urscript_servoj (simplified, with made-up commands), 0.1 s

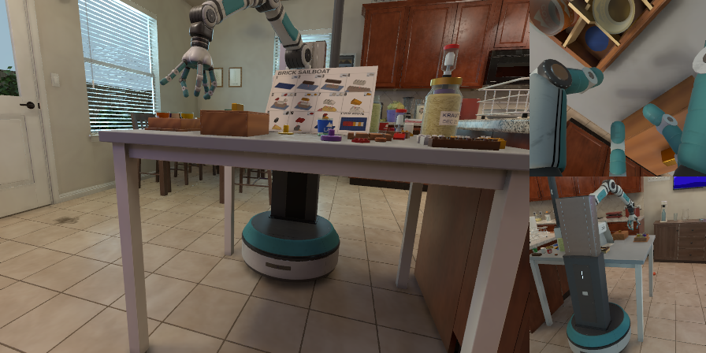R joints 18 53 69 -2 49 -94, 730 -224 970, 13 -7 -99, 21 98 -5, 60, tips 0 -38 147, 112 -36 130, 23 31 147, -22 31 146, -107 -34 135. Torso joints 759. Base. Camera 1585 298 888, -94 -28 -21, -30 95 3
servoj([0.3129, 0.9322, 1.2076, -0.0403, 0.8545, -1.6482])
rq_move(158)
set_thumb([0.000, -0.038, 0.147])
set_index([0.112, -0.036, 0.130])
set_middle([0.023, 0.031, 0.147])
set_ring([-0.022, 0.031, 0.146])
set_little([-0.107, -0.034, 0.135])
set_torso([0.759])
set_base([0.000, 0.000, 0.0000])

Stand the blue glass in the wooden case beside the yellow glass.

servoj([0.2199, 0.8709, 1.2916, -0.0675, 0.8471, -1.5036])
set_index([0.114, -0.037, 0.128])
set_middle([0.023, 0.031, 0.146])
set_little([-0.110, -0.036, 0.131])
